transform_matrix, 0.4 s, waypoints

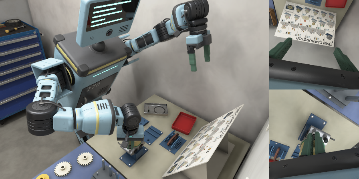R 506 -164 115, -5 7 -100, -74 -67 -1, 7. L 621 125 473, 32 0 -95, 0 100 0, 110. Base. Camera 894 -598 833, -54 62 -57, 74 67 3
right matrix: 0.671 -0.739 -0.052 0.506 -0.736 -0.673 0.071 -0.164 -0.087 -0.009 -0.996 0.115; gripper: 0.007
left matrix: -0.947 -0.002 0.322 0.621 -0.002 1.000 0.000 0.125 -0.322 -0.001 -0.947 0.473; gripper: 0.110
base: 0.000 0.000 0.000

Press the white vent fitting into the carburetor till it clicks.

right matrix: 0.674 -0.737 -0.056 0.506 -0.734 -0.676 0.058 -0.164 -0.081 0.002 -0.997 0.097; gripper: 0.000
left matrix: -0.947 -0.002 0.321 0.622 -0.002 1.000 0.000 0.125 -0.321 -0.001 -0.947 0.472
